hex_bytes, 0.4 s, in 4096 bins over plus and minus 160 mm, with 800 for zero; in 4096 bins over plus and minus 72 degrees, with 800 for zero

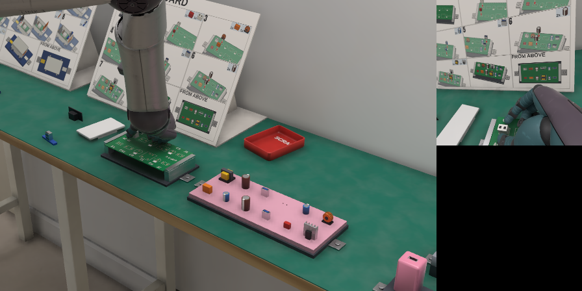R -171 680 1311, -57 68 47, 69 8 72, 7, tips 15 31 125, 15 63 126, 6 43 74, -10 41 66, -22 39 59. Camera 726, 0 48 88, 100 0 0

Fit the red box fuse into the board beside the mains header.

8A77F1761800800800EC3800800800800800800800800800800800800800800800
